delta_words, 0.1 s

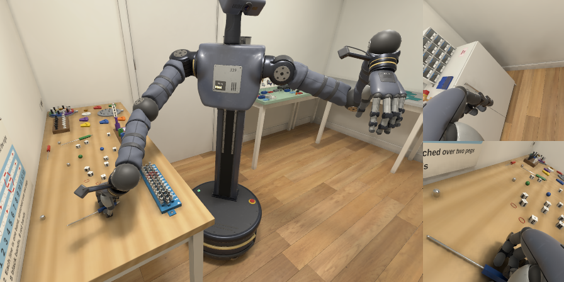R -342 534 497, -19 98 -9, -68 -6 73, 11, tips 17 28 105, 18 66 108, 6 44 74, -10 40 66, -22 39 59. L 448 210 547, 0 100 0, 25 0 97, 96, tips 15 12 123, 21 -106 124, 4 -106 125, -13 -107 122, -28 -104 102. Base. Camera 530, 1 47 89, 100 -3 0

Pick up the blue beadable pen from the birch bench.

R down 1 away 1 tipaway 0 close 5t500503502i500495500m500500500l500500499 L right 0 B500500500
